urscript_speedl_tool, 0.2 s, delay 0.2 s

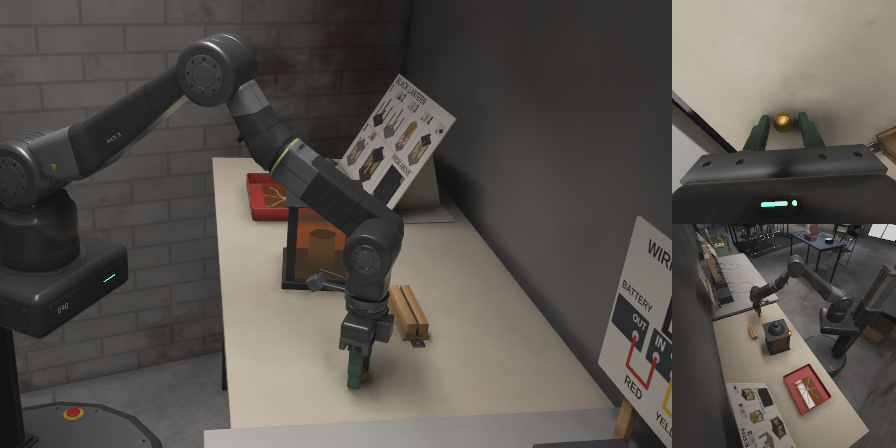R 92 722 1003, 0 100 0, 31 0 95, 42. Base. Camera 738, 3 42 91, 100 -8 0

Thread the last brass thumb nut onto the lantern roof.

speedl(in_tool([0.002, -0.001, 0.000, 0.00, 0.01, 0.00]), a=5)
rq_move(251)
set_base([0.000, 0.000, 0.00])
